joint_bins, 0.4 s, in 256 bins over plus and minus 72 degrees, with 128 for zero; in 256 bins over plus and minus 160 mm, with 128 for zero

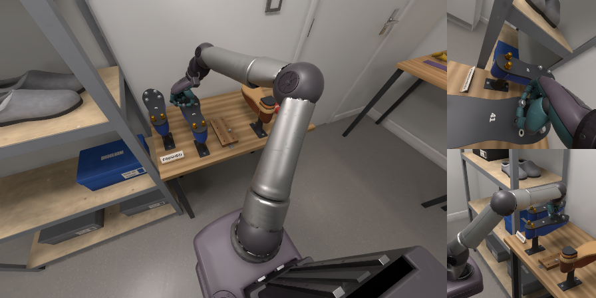R joints 40 41 57 75 -2 59 -60, 611 44 169, 0 0 -100, 45 89 0, 8, tips 18 29 107, 18 60 108, 7 43 75, -10 40 66, -21 39 60. Torso joints 508. Base. Camera 11 123 626, 56 -25 -79, -40 -91 0

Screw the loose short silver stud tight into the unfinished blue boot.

128 128 128 128 128 127 128 0 129 136 125 130 122 124 128 128 125 128 128 125 129 128 125 128 128 128 128
